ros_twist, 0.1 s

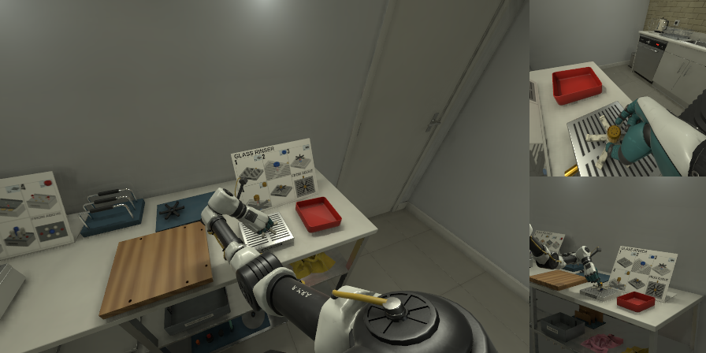R 502 -368 78, 20 -46 -87, -92 -39 0, 23, tips 15 21 124, 15 73 125, 7 44 74, -10 40 66, -22 39 60. Base. Head -36 36. Camera 64 -54 705, 66 -47 -59, -58 -81 0

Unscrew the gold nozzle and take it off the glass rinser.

twist: {linear: {x: 0.000, y: 0.000, z: 0.000}, angular: {x: 0.00, y: 0.00, z: 0.00}}
gripper: {position: 0.015}
thumb: {thumb_x: 0.000, thumb_y: 0.000, thumb_z: 0.000}
index: {index_x: 0.000, index_y: 0.000, index_z: 0.000}
middle: {middle_x: 0.000, middle_y: 0.000, middle_z: 0.000}
ring: {ring_x: 0.000, ring_y: 0.000, ring_z: 0.000}
little: {little_x: 0.000, little_y: 0.000, little_z: 0.000}
cmd_vel: {linear: {x: 0.000, y: 0.000}, angular: {z: 0.00}}
head: {pan: 0.00, tilt: 0.00}
